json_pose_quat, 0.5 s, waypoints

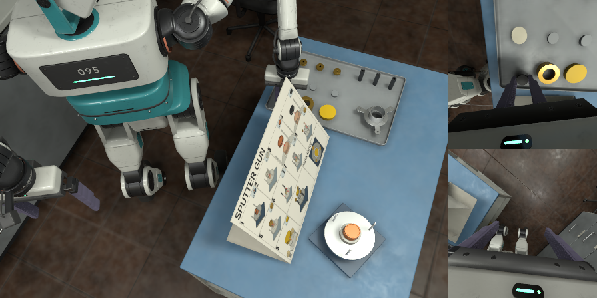R 433 -79 358, 0 0 -100, 0 -100 0, 128. L 44 475 19, 8 -3 -100, 31 95 0, 32. Base. Camera 726 337 1127, -44 -6 -89, 9 99 -12
{"right": {"position": [0.433, -0.079, 0.358], "rotation": [0.000, -1.000, 0.000, 0.000], "gripper": 0.128}, "left": {"position": [0.044, 0.475, 0.019], "rotation": [0.044, 0.155, 0.987, -0.007], "gripper": 0.032}, "base": [0.000, 0.000, 0.000]}

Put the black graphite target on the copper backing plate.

{"left": {"position": [0.037, 0.528, 0.075], "rotation": [0.042, 0.225, 0.973, -0.010], "gripper": 0.000}}
